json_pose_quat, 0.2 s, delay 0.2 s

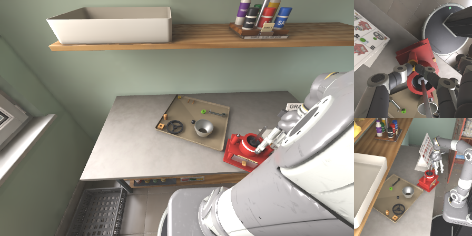R 298 -294 1023, -1 0 -100, -57 82 0, 4, tips 0 -13 176, 30 99 174, 0 14 179, -30 99 175. Base. Camera 19 154 1503, 68 -3 -73, -4 -100 0
{"arm": {"position": [0.298, -0.294, 1.023], "rotation": [0.003, 0.301, -0.954, -0.001], "gripper": 0.004, "thumb": [0.000, -0.013, 0.176], "index": [0.030, 0.099, 0.174], "middle": [0.000, 0.014, 0.179], "ring": [-0.030, 0.099, 0.175]}, "base": [0.000, 0.000, 0.000]}

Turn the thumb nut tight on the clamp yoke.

{"arm": {"position": [0.298, -0.295, 1.026], "rotation": [-0.001, 0.587, -0.809, 0.001], "gripper": 0.015, "thumb": [0.000, -0.020, 0.176], "index": [0.030, 0.121, 0.161], "middle": [0.000, 0.017, 0.178], "ring": [-0.030, 0.124, 0.158]}}
